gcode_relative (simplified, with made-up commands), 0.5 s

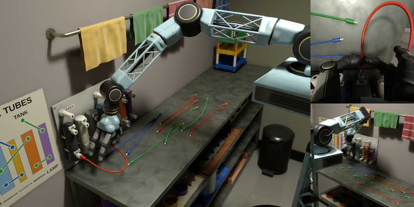R 686 540 84, 3 13 -99, -15 98 12, 0, tips 0 -14 158, 30 97 175, 0 9 161, -30 96 176. Base. Camera -222 1161 867, 62 -64 -46, -73 -68 -4

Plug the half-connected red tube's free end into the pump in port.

G91 G1 X4.4 Y0.7 Z4.0 A0.0 B0.0 C0.0 S0.2
